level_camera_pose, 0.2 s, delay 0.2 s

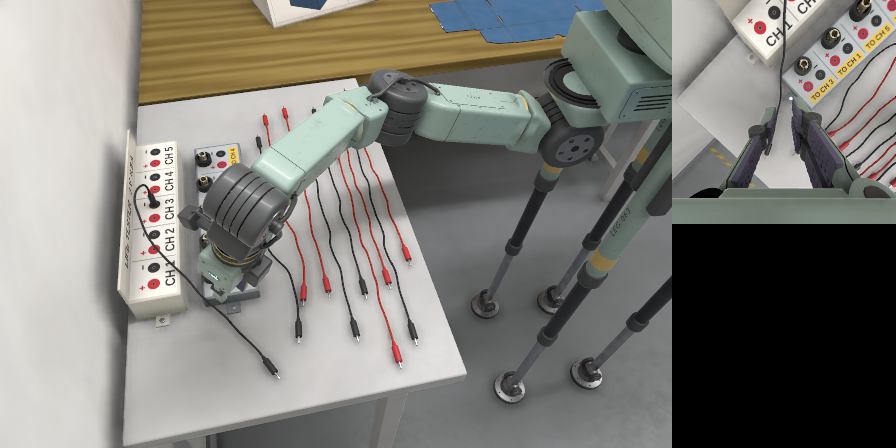R -162 649 392, -27 95 17, 54 0 84, 20. Base. Camera 772, 0 79 61, 100 0 0
R459662348473595517554500584020 B500500500

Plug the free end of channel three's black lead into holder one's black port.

R470676333496600505574500567020
